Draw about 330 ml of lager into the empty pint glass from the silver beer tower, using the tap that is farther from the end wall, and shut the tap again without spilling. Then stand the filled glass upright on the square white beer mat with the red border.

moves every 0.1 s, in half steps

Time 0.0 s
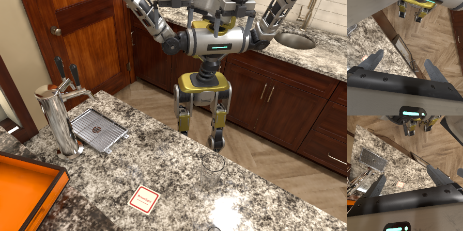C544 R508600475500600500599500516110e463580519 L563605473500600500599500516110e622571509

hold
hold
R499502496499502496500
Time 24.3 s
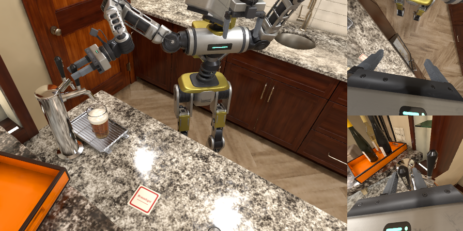C544 R419626434418531452449500586055e443602530 L571605471500600500599500516110e628572509

R504500501500500500540
R508500504500500500536
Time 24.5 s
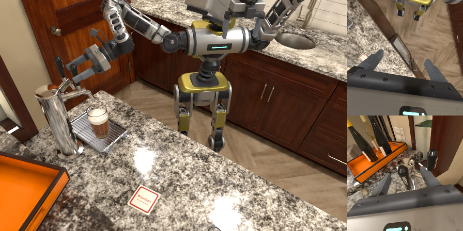C544 R419626435418531452449500586092e443602530 L571605471500600500599500516110e628572509

R519510513
R532524522
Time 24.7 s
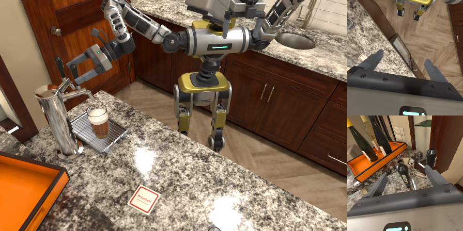C544 R421627436418531451449500586100e443601531 L571605471500600500599500516110e628572509

R544548528
R547574530
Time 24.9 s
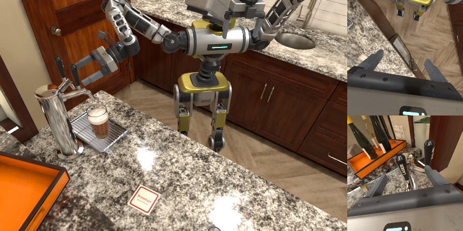C544 R425632439418531451449500586100e443602531 L571605471500600500599500516110e628572509

R536594522
R524608516500500500500
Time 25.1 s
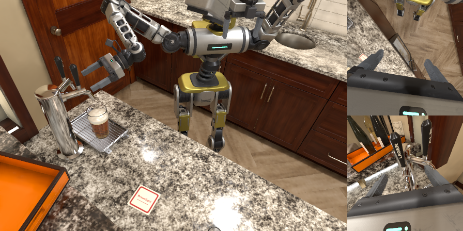C544 R430642441418531451449500586100e442603529 L571605471500600500599500516110e628572509

R518612511
R516612510
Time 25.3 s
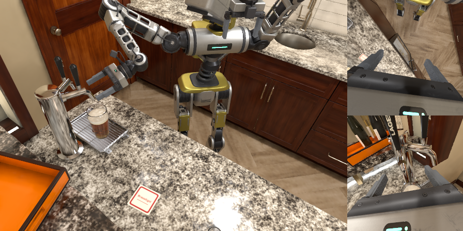C544 R431654443418530451449500586100e440607524 L571605471500600500599500516110e628572509

R513612509
R511612509
